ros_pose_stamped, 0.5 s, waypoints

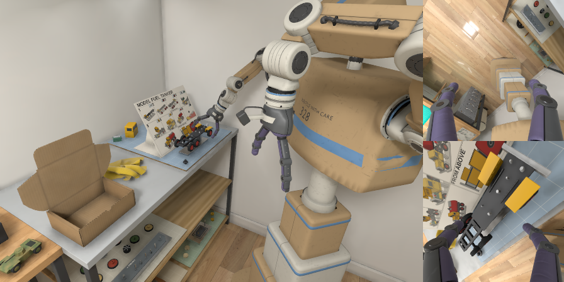R 315 -590 103, 50 -16 -85, -85 12 -52, 110, tips 0 -64 146, 0 63 147. L 364 187 378, 0 0 -100, 0 -100 0, 126, tips 0 75 146, 0 -74 147. Base. Camera 634 616 690, -26 -85 -46, -96 27 3
right_pose: {position: {x: 0.3155, y: -0.5902, z: 0.1035}, orientation: {x: -0.623, y: 0.733, z: -0.232, w: 0.145}}
right_gripper: {position: 0.1103}
right_thumb: {thumb_x: 0.0000, thumb_y: -0.0640, thumb_z: 0.1463}
right_index: {index_x: 0.0000, index_y: 0.0629, index_z: 0.1468}
left_pose: {position: {x: 0.3642, y: 0.1873, z: 0.3779}, orientation: {x: -1.000, y: 0.000, z: 0.001, w: 0.000}}
left_gripper: {position: 0.1261}
left_thumb: {thumb_x: 0.0000, thumb_y: 0.0746, thumb_z: 0.1460}
left_index: {index_x: 0.0000, index_y: -0.0740, index_z: 0.1466}
base: {forward: 0.0000, left: 0.0000, turn_left: 0.000}

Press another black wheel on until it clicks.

right_pose: {position: {x: 0.3009, y: -0.6512, z: 0.1205}, orientation: {x: -0.447, y: 0.892, z: -0.045, w: 0.038}}
right_gripper: {position: 0.1104}
right_thumb: {thumb_x: 0.0000, thumb_y: -0.0634, thumb_z: 0.1461}
right_index: {index_x: 0.0000, index_y: 0.0631, index_z: 0.1468}
left_pose: {position: {x: 0.3643, y: 0.1877, z: 0.3779}, orientation: {x: -1.000, y: 0.000, z: 0.000, w: 0.000}}
base: {forward: 0.0000, left: 0.0007, turn_left: -0.001}
